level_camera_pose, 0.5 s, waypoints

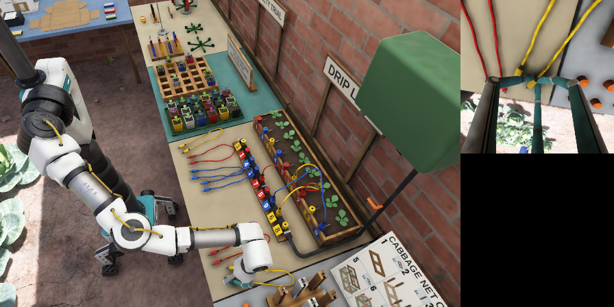R 3 1140 285, -24 97 2, -7 0 -100, 7, tips 0 -15 198, 4 4 197, -7 5 197. Base. Camera 1156, -1 79 62, 100 1 0
R501785321476597502493500400007t500500500i500500500m500500500 B500500500

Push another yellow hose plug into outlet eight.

R509774329500600503501503400000t500515495i487491494m512492495
